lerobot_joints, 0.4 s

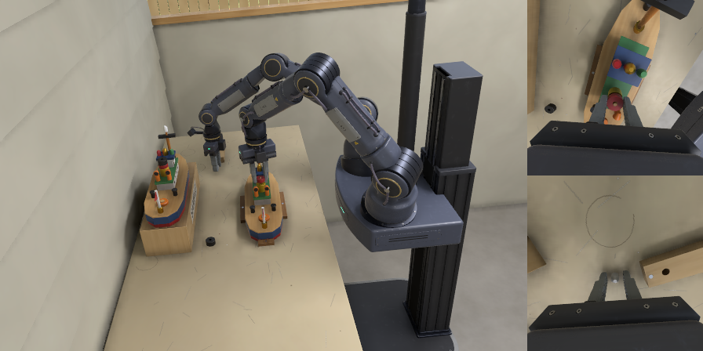R joints 15 57 -5 61 -18 57 6, 596 -374 14, 0 0 -100, -26 -97 0, 28. L joints -36 47 1 90 -20 57 -25, 428 -58 131, -1 0 -100, -97 -25 1, 28. Torso joints 507. Base. Camera 422 1258 914, 0 -86 -51, -100 5 -8
{"right_j1.pos": 15.3, "right_j2.pos": 56.7, "right_j3.pos": -4.5, "right_j4.pos": 60.9, "right_j5.pos": -18.0, "right_j6.pos": 57.4, "right_j7.pos": 6.5, "right_grip.pos": 26, "left_j1.pos": -36.0, "left_j2.pos": 46.7, "left_j3.pos": 1.4, "left_j4.pos": 90.4, "left_j5.pos": -20.0, "left_j6.pos": 57.1, "left_j7.pos": -25.1, "left_grip.pos": 26, "t1.pos": 506.6, "forward.pos": 0.0, "left.pos": 0.0, "turn_left.pos": 0.0}

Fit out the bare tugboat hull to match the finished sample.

{"right_j1.pos": 15.2, "right_j2.pos": 56.7, "right_j3.pos": -4.5, "right_j4.pos": 60.9, "right_j5.pos": -18.0, "right_j6.pos": 57.4, "right_j7.pos": 6.5, "right_grip.pos": 26, "left_j1.pos": -35.8, "left_j2.pos": 47.5, "left_j3.pos": 1.2, "left_j4.pos": 90.8, "left_j5.pos": -20.3, "left_j6.pos": 55.7, "left_j7.pos": -25.0, "left_grip.pos": 15, "t1.pos": 506.6, "forward.pos": 0.0, "left.pos": 0.0, "turn_left.pos": 0.0}
